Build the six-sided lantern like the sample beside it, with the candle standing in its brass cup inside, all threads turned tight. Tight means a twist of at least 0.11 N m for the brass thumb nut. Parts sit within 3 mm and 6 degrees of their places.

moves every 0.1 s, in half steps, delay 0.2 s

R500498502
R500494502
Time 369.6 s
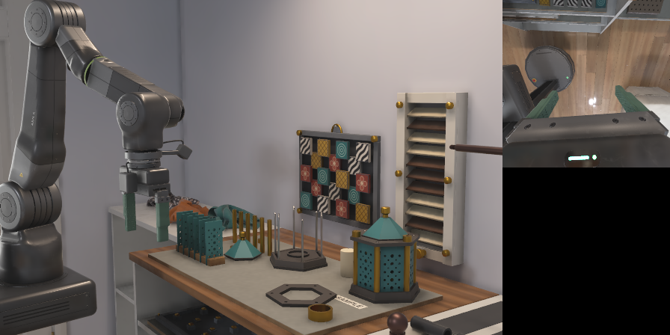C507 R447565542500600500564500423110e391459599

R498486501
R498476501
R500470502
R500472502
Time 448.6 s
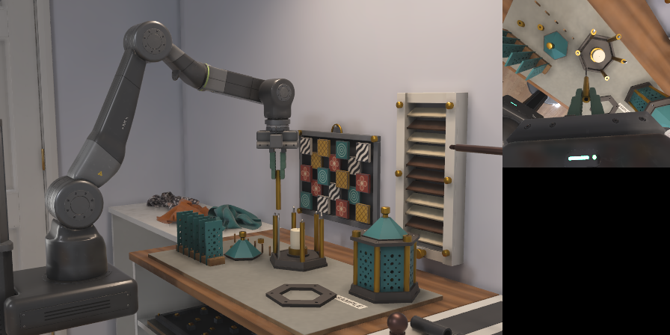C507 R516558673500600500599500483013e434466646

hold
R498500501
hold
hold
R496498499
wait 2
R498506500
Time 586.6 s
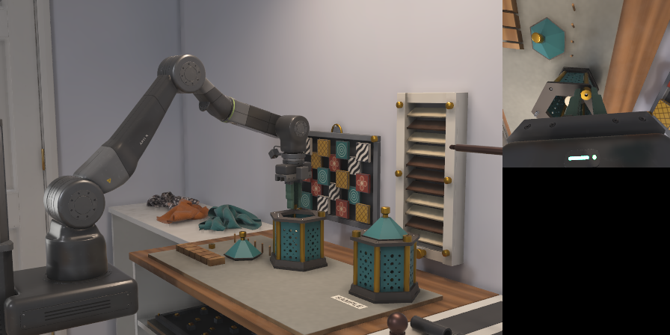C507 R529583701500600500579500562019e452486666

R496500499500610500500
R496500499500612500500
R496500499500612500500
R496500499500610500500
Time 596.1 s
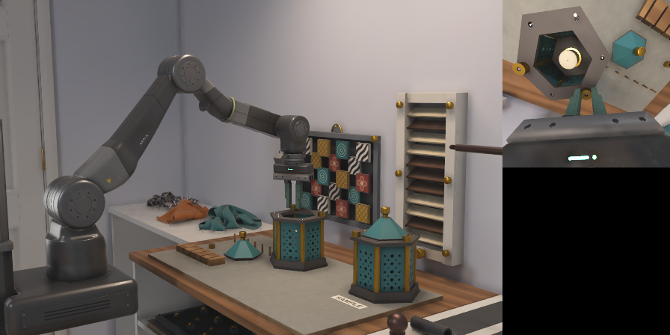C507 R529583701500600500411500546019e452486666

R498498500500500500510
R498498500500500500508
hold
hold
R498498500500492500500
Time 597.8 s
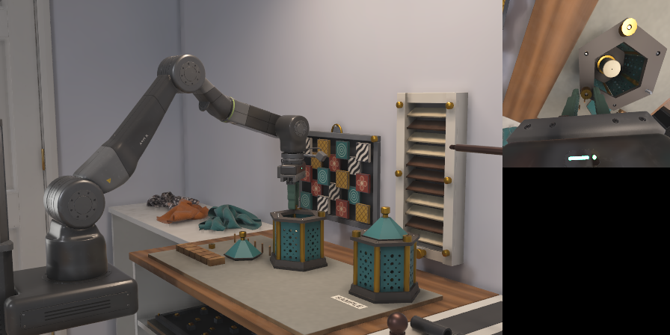C507 R529583701500600500476500403027e452486666

R499500498500388500500
R499498498500390500500
R498498500500390500500
R498498500500388500500
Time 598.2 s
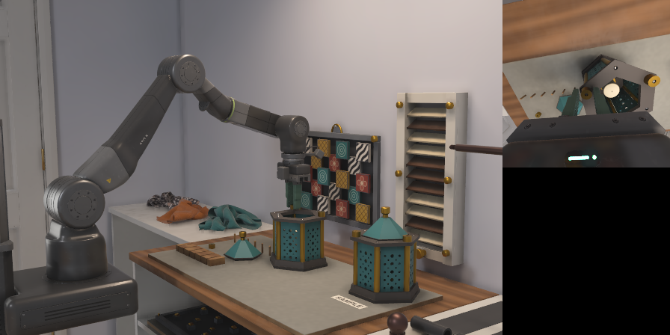C507 R529584701500600500557500418027e452486666

R498498500500388500500
R498498500500390500500
R499498498500390500500
R499498498500388500500
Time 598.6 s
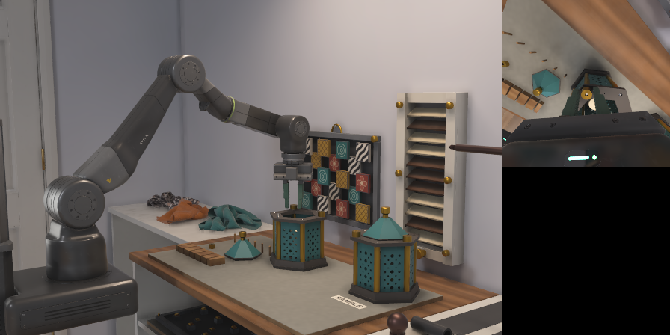C507 R529583701500600500599500488027e452486666

R498498500500388498500
R498500500500390498500
R498498500500390500500
R499498498500390500500
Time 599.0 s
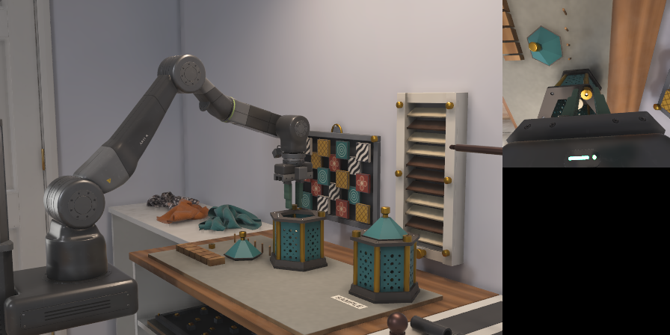C507 R529583701500600500575500567027e452486666

R499498498500388500500
R498498500500396500500
R498500500500436500500
hold
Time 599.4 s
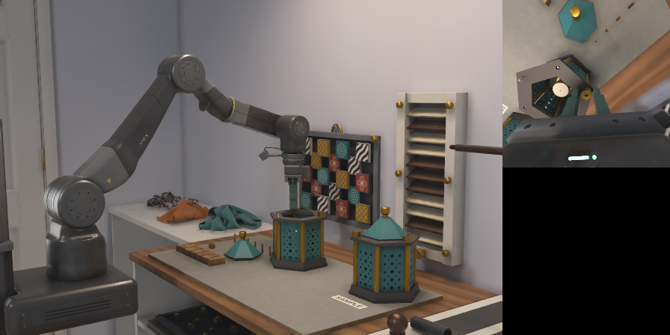C507 R529583701500600500500500600027e452486666

hold
R498498500500500498500
hold
R498498500500500500500
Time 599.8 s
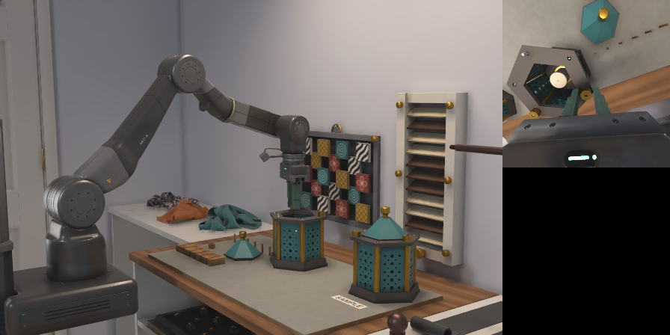C507 R529584701500600500472500596027e452486666

hold
R499498498500500500473
R499498498
hold
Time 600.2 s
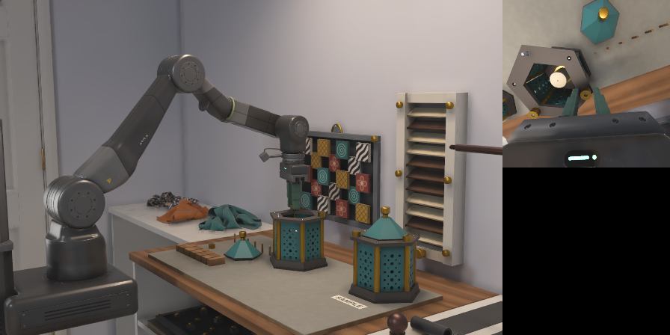C507 R529584701500600500472500596027e452486666

hold
hold
hold
R498498500500508500500
R498500500500548500500
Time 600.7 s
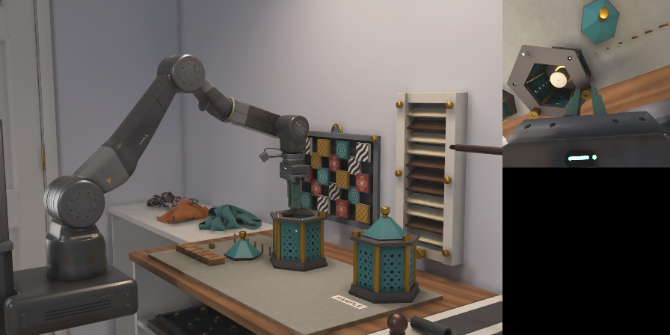C507 R529583701500600500471500596019e452486666

R498500500500588500500
R498500500500606500500
R498500500500610500500
R498500500500612500500
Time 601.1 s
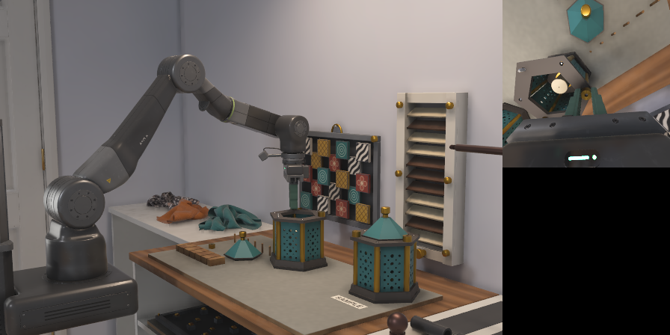C507 R529583701500600500506500600019e452486666

R499500498500612500500
R499498498500612500500
R499498498500610500500
R499498498500610500500
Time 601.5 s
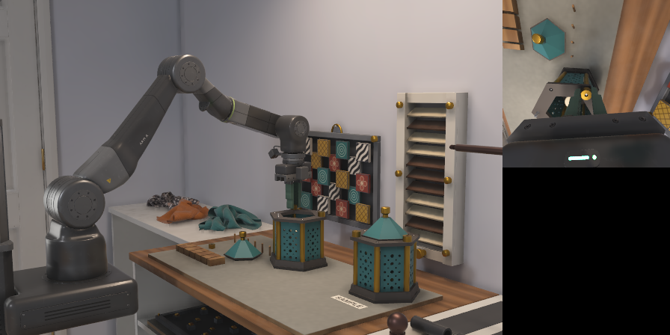C507 R529583701500600500579500562019e452486666

R499498498500612498500
R497498497500612498500
R497498497500610500500
R497498497500610500500
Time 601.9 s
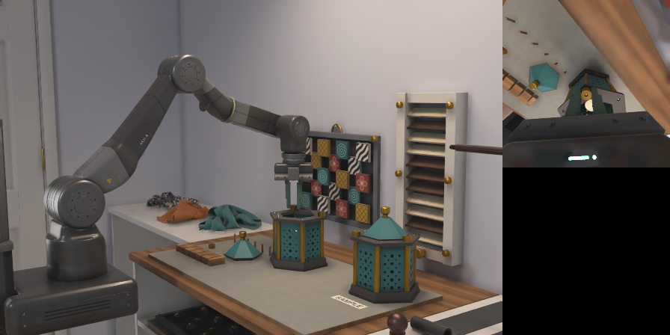C507 R529583701500600500598500482019e452486666

R497498497500612500500
R496498499500612500500
R496498499500610500500
R496498499500610500500
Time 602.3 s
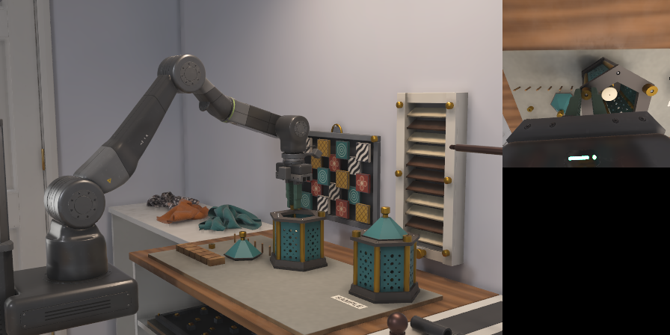C507 R529584701500600500552500414019e452486666

R496498499500612500500
R496498499500612500500
R496498499500610500500
R496498499500610500500
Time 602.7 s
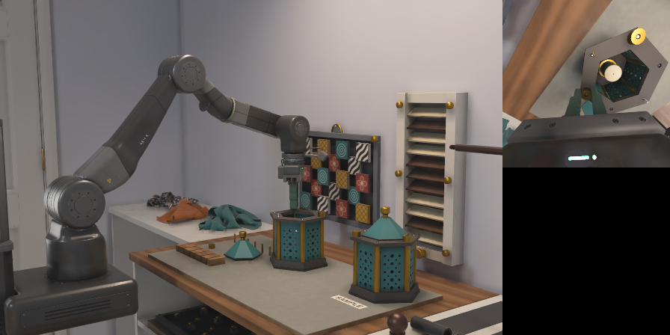C507 R529584701500600500470500405019e452486666

R496498501500612500500
R496498501500612498500
R496498501500610498500
R498498501500610500500
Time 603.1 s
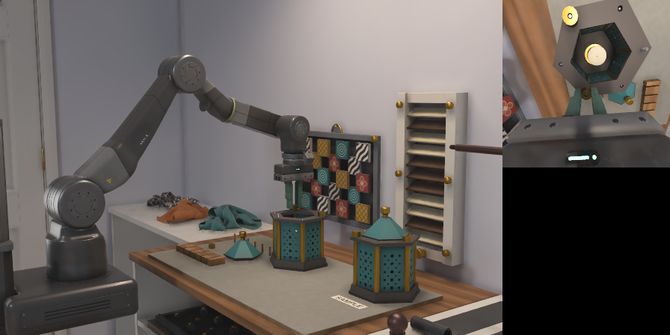C507 R529584701500600500409500459019e452486666

R498498501502604500500
R498498501502564499500
R498498501500522498500
R498498501500504500500
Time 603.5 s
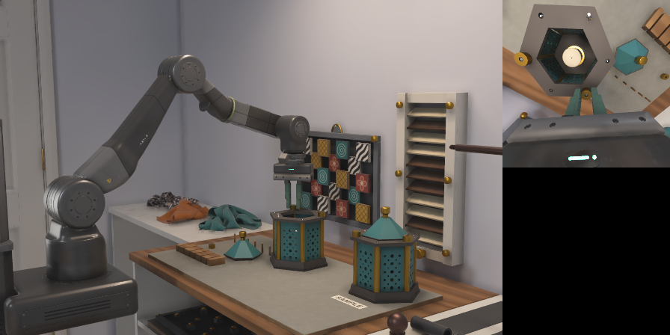C507 R529584701500600500408500539019e452486666

hold
hold
R498498501500498500510
R498498501500498500508
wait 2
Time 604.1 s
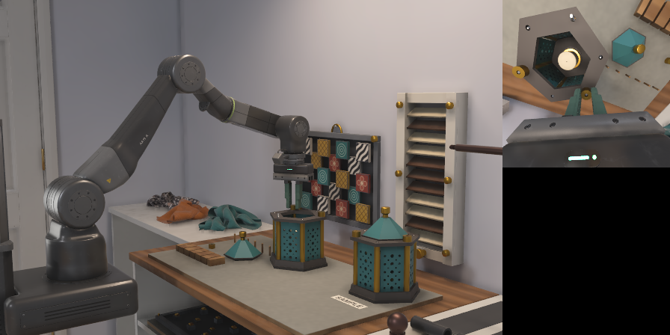C507 R529584701500600500412500548019e452486666

hold
hold
R499498498500492500500
R499498498500454500500
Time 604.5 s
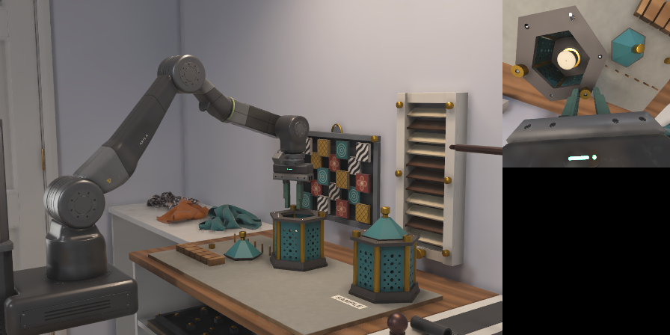C507 R528584701500600500412500548027e452486666

R499498498500412500500
R498498500500392500500
R498498500500388500500
R498500500500388500500
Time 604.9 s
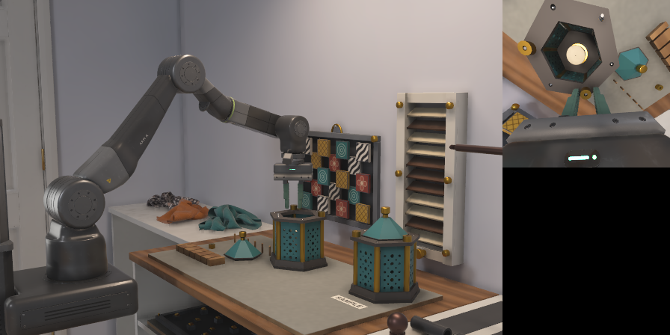C507 R529584701500600500400500505027e452486666

R499500498500390500500
R499498498500390500500
R499498498500388500500
R498498500500388500500
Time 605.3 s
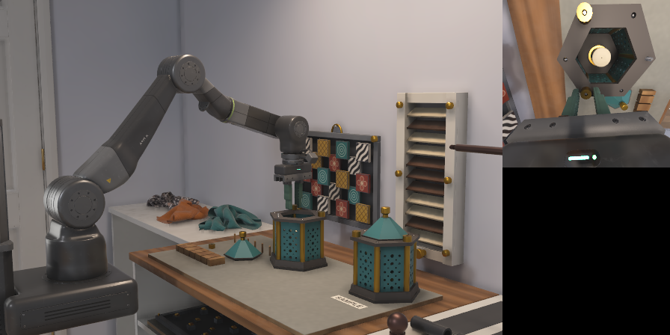C507 R529584701500600500430500428027e452486666

R498498500500390502500
R498498500500390502500
R499500498500390500500
R499498498500388498500
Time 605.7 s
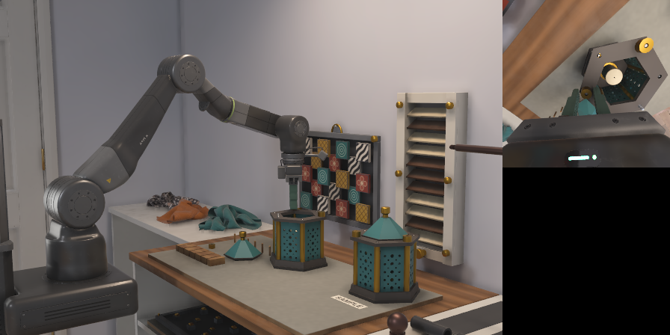C507 R529584701500600500507500400027e452486666

R498498500500388500500
R498498500500390500500
R500500500500390500500
R498498500500388500500
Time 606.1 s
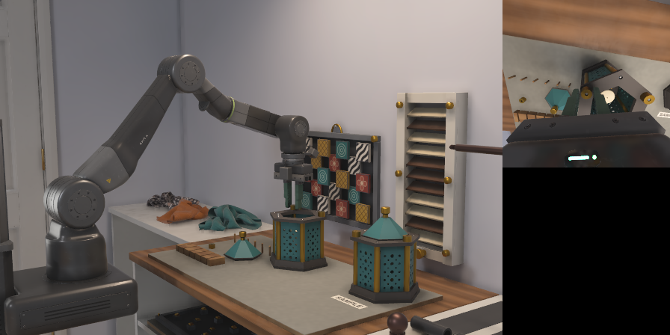C507 R528584701500600500580500440027e452486666

R498498500500388500500
R498498500500390500500
R499498498500390500500
R499498498500388498500
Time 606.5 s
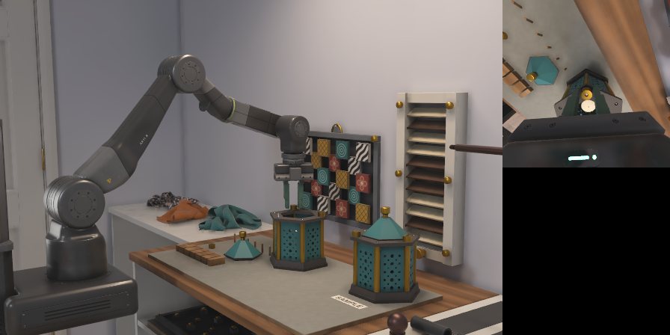C507 R529584701500600500598500520027e452486666

R499498498500388498500
R498498500500390500500
R498500500500390500500
R498500500500388500500
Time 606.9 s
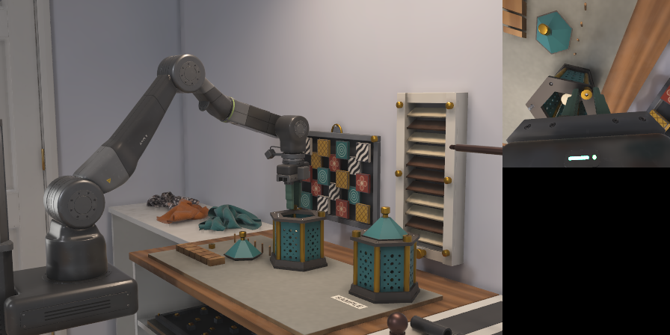C507 R529584701500600500550500586027e452486666

R498498500500396500500
R498498500500436500500
hold
hold
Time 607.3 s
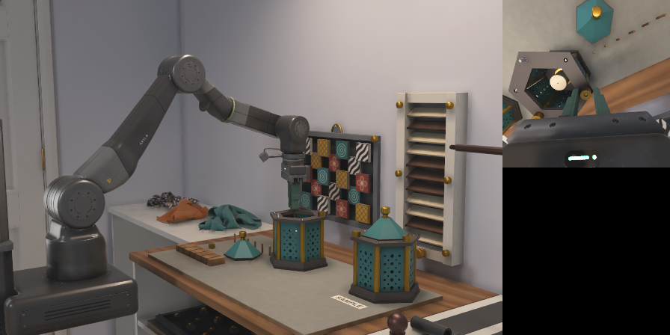C507 R529584701500600500475500597027e452486666

R499498498500500500500
hold
hold
R498498500500500498473
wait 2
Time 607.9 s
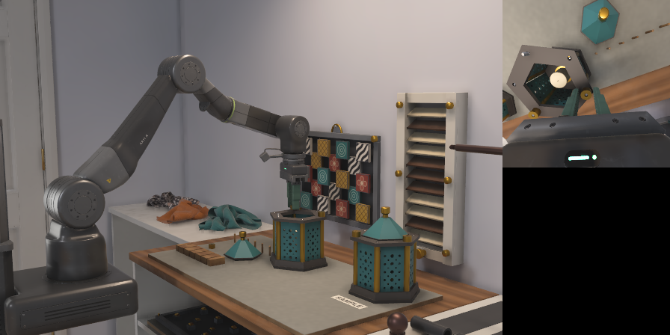C507 R529584701500600500472500596027e452486666

hold
hold
hold
R498500500500508500500
R498500500500548500500
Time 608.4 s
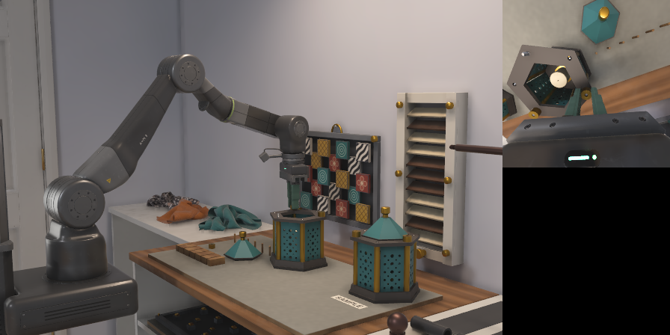C507 R529584701501600500471500596019e452485666

R498500500500588500500
R498500500500606500500
R498500500502610500500
R498500500502612500500
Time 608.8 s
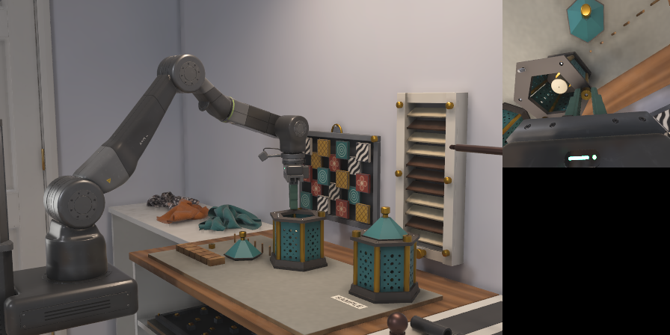C507 R529584701500600500506500600019e452486666

R499500498500612500500
R499500498500612500500
R499500498500610500500
R499500498500610500500
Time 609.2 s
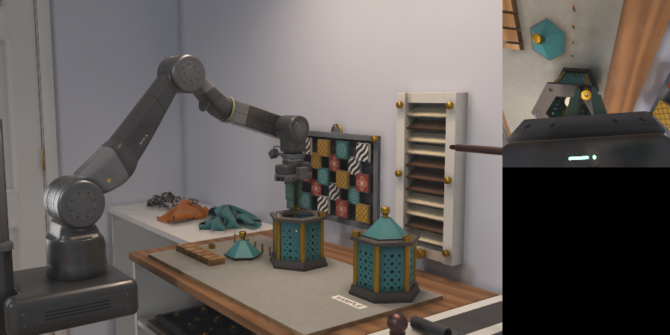C507 R529584701500600500579500562019e452486666

R499500498500612500500
R497500497500612500500
R497500497500610500500
R497500497500610500500
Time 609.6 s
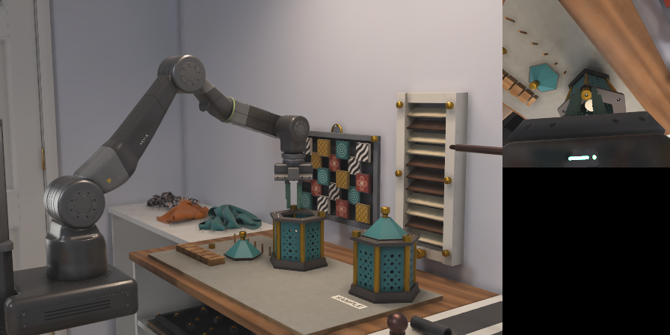C507 R529584701500600500598500482019e452486666

R496500499500612500500
R496500499500612500500
R496500499500612500500
R496500499500610500500
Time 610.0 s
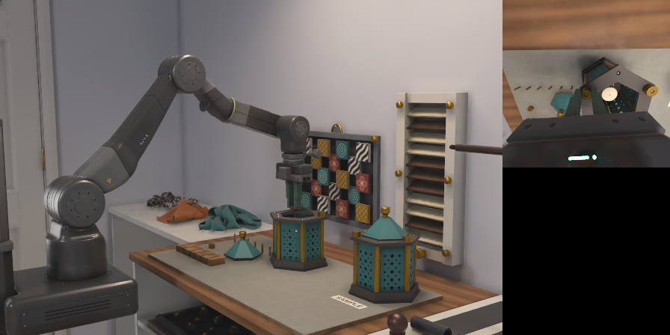C507 R529584701500600500552500414019e452486666

R496500499500610500500
R496500499500612500500
R496498499500612500500
R496498499500610500500
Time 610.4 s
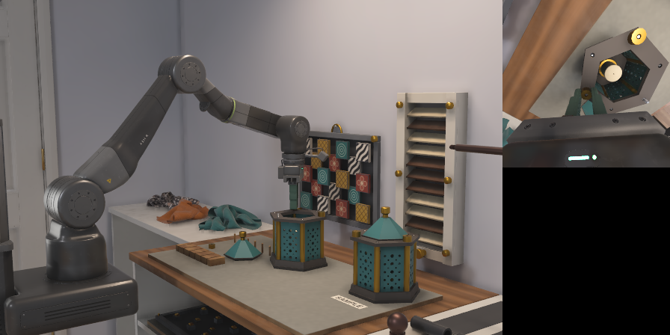C507 R529584701500600500470500404019e452486666

R496498499500610500500
R496498501500612500500
R496498501500612500500
R498498501500610500500
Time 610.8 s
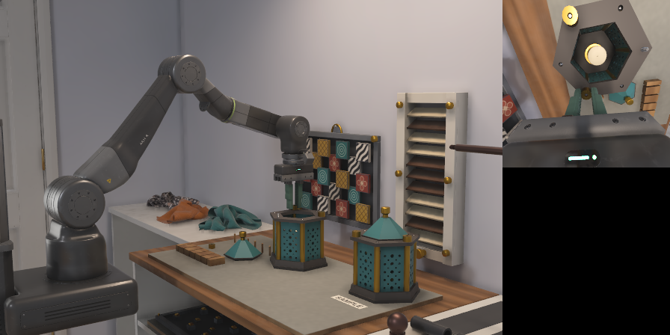C507 R529584701500600500409500459019e452486666

R498498501500602500500
R498498501500564500500
R498498501500522500500
R498498501500504500500
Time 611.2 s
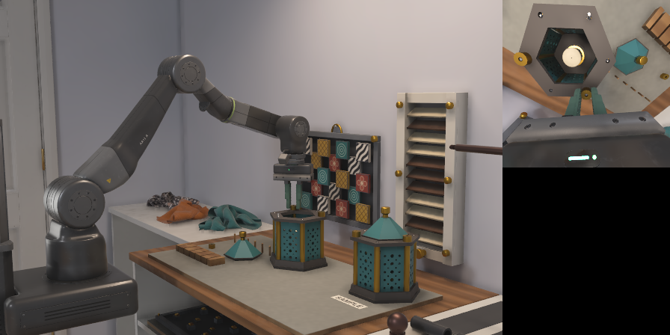C507 R529584701500600500408500539019e452486666

hold
hold
R498498501500498500510
R498498501500498500508
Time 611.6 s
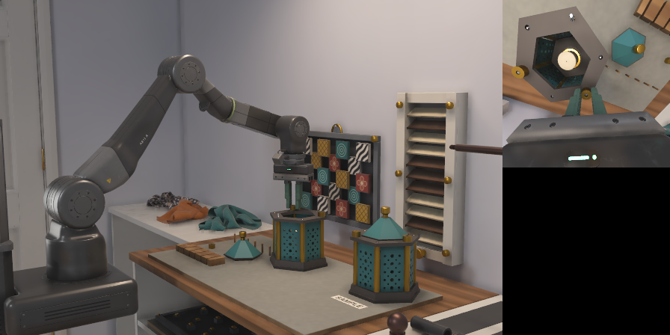C507 R529584701500600500412500548019e452486666

hold
hold
R499498498500492500500
R499498498500452500500
R499498498500410500500
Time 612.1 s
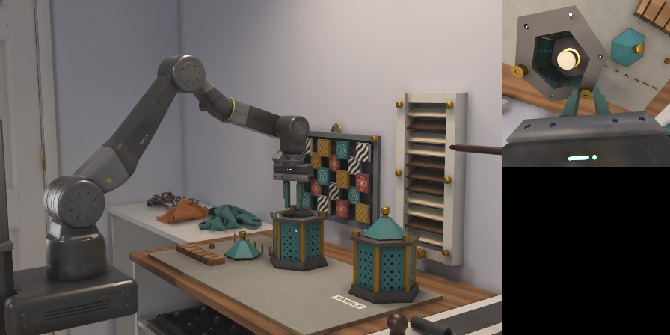C507 R528584701500600500412500548027e452486666

R498498500500392500500
R498498500500388500500
R498498500500386500500
R498498500500388500500
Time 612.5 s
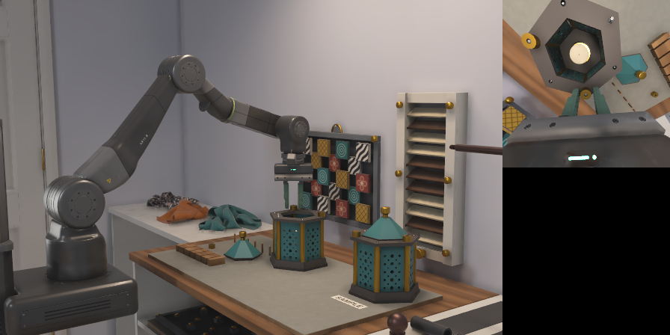C507 R528584701500600500400500494027e452486666

R499500498500388500500
R499500498500388500500
R500498500500388500500
R498498500500388500500
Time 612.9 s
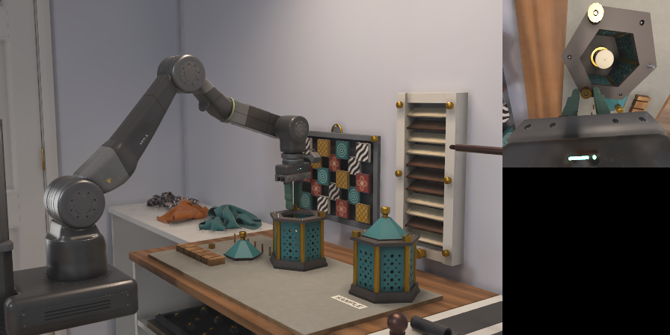C507 R528584701500600500440500420027e452486666

R498498500500386500500
R499498498500386500500
R499498498500388500500
R498500500500388500500
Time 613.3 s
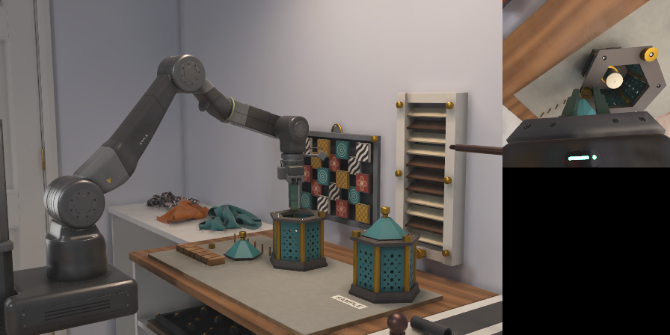C507 R529584701500600500521500402027e452486666

R498498500500388500500
R498498500498388500500
R499498498498388500500
R498500500500388500500
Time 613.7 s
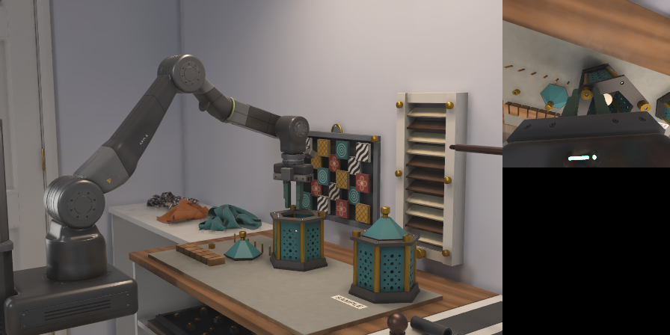C507 R529584701500600500588500452027e452486666

R498498500500388500500
R499498498500388500500
R499498498500386500500
R498498500500394500500
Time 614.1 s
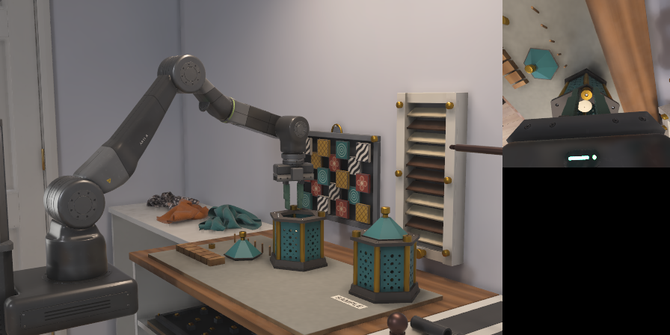C507 R529584701500600500594500534027e452486666

R498498500500436500500
R498500500500478500500
hold
hold
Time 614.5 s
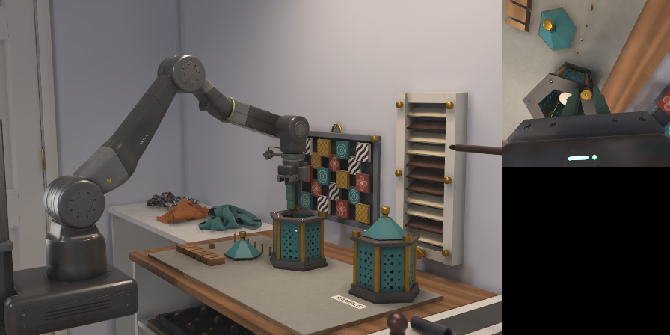C507 R528584701500600500549500587027e452486666

R499498498500500500473
hold
hold
hold
R498498500500508500500
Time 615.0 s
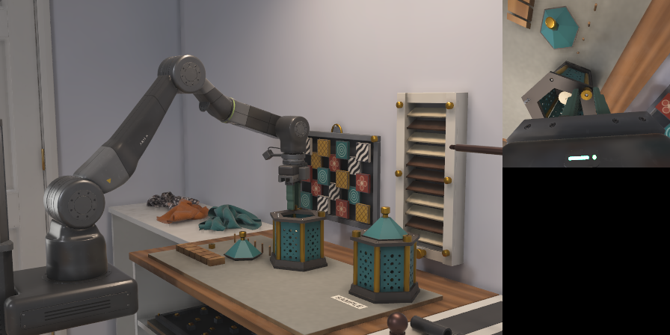C507 R529584701500600500547500588023e452486666

R498498500500546500500
R498498500500584498500
R498498500500602498500
R498498500500606500500
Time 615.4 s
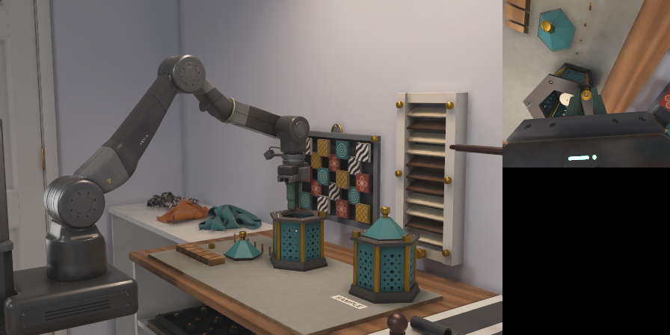C507 R529584701500600500560500580019e452486666

R499498498500606500500
R499498498500604500500
R499498498500604500500
R498498500500606500500
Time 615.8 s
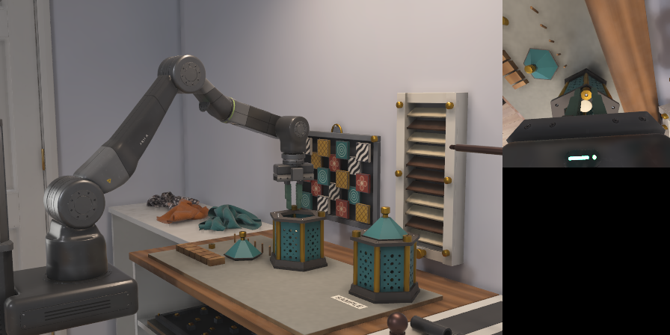C507 R529584701500600500599500514019e452486666

R496498499500606498500
R496498499500606498500
R496498499500606500500
R496498499500604500500
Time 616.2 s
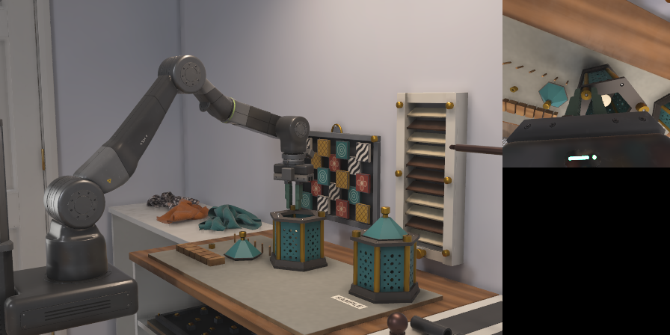C507 R529584701500600500579500438019e452486666

R496498499502604500500
R496498499502606500500
R496498499500606500500
R496498499500606500500
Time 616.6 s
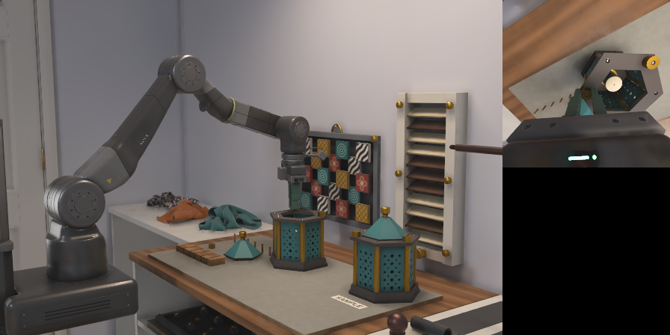C507 R529584701500600500511500401019e452486666

R496498499500606500500
R496498499500602500500
R496498499500586500500
R498498500500568500500
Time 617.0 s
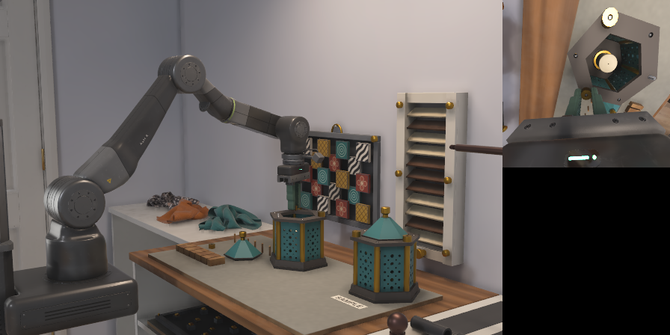C507 R529584701500600500436500423019e452486666

R498498500500560500500
R498498500500560498500
R498498500500560498500
R498498500500558500500
